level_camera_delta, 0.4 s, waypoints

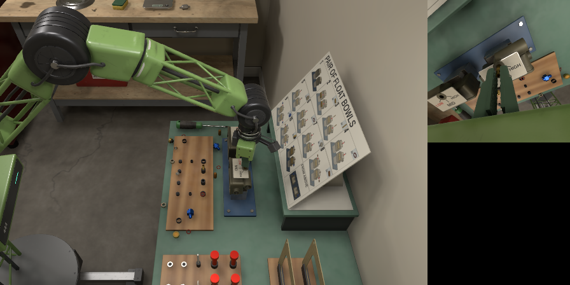R 105 837 655, 1 100 -2, -26 -2 -96, 8. Base. Camera 1866, 1 75 67, 100 -1 0

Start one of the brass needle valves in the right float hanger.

R500511500500500500492 B500500500
